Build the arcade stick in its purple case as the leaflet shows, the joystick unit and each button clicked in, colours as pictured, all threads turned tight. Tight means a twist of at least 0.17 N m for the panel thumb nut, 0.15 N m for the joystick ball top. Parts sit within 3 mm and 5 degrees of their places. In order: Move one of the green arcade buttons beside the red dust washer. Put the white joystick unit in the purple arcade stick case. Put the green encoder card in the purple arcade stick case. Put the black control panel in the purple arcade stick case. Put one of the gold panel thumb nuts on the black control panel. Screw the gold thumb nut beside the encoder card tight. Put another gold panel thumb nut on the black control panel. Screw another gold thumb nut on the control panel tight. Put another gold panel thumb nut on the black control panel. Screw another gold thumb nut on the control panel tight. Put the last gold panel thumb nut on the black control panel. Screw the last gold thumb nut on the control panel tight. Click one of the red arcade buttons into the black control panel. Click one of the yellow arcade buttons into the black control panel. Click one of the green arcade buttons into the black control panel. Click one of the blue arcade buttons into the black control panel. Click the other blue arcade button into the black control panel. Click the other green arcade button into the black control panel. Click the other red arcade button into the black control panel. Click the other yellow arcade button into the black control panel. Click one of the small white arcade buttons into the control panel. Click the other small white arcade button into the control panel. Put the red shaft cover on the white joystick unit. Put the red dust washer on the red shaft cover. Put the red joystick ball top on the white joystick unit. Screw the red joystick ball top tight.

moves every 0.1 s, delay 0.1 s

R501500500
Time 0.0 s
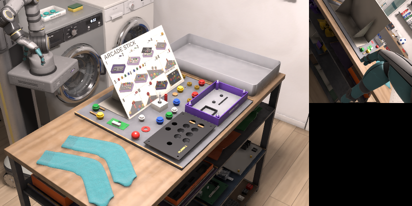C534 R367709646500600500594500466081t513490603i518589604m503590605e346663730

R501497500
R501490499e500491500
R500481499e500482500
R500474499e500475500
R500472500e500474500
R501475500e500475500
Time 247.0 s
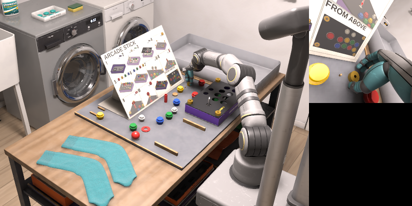C534 R546749670500600500476500597036t513515605i518563605m504564605e585685574

hold
hold
Rt500504500i500497500m500498500
R499500500t500506500i500495500m500496500
Ri500495500m500496500
Rt500505500i500495500m500496500
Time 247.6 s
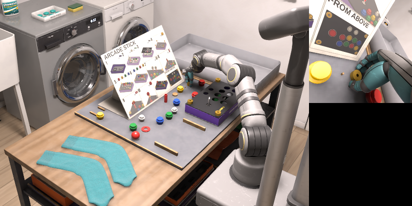C534 R546750670500600500476500597028t513520605i518559605m504561605e585685575

Rt500505500i500495500m500496500
Rt500505500i500495500m500496500
Rt500505500i500495500m500496500
Rt500499500i500499500m500496501
Rm500496500
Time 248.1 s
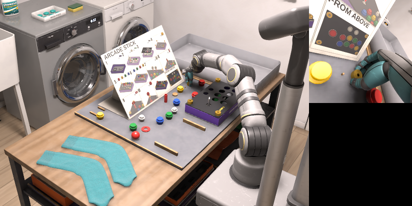C534 R546750670500600500476500597020t513522605i518555606m504555606e585685575

Rt500504499i500497499m499500500
Rt501511498i499494499m500500499
Rt501515496i499492498m500499499
Rt501513497
Ri500491498m500497499
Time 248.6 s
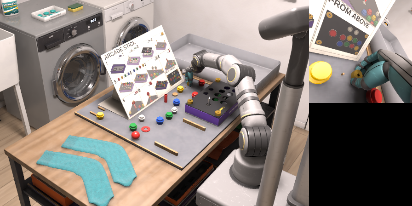C534 R546750670500600500476500597017t513525605i518555606m503555605e585685575

Ri500491497
Rm500496499
hold
hold
R501483500500498500500t501513496
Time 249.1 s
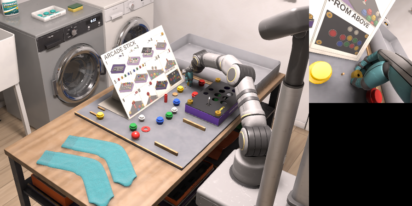C534 R546750670500600500476500597017t513525605i518554605m503555605e585685575

R503466499500495500500
R512450494500490500500
R524449488500486500500t501513496i499491497m501496498
R537457480500483500500
R547468475500482500500t501515496i499490497
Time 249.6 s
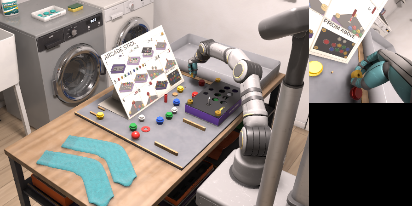C534 R555731665500600501459500591017t512525605i518554605m504555605e594677570

R553480471499481500500
R556487470499481501500e551485475
R558492469499481501500t502515495e550491475
R559495469499482500500e547496475
R558498469499482500500
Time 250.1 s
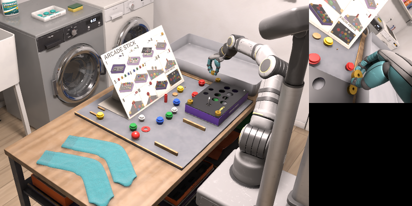C534 R577726653500600500437500578017t512525605i518554605m504555605e615670559

R558500469499482500500
R558502469499482500500
R556505470499482500500
R546512475499484500500
R534518481500488500500
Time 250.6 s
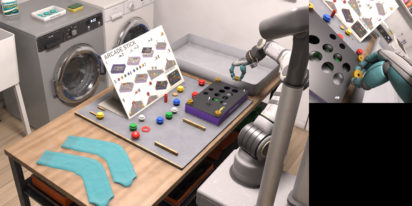C534 R602727640500600500419500558017t512525605i518554605m504555605e630673550

R518516490500493500500
hold
hold
R499500500
Rt503514496m500495498
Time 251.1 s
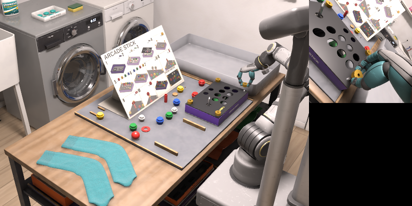C534 R607731638500600500415500553017t512525605i518554605m504555605e633675549

R500501500
R499505500
R499509499
R499511499
R500511499
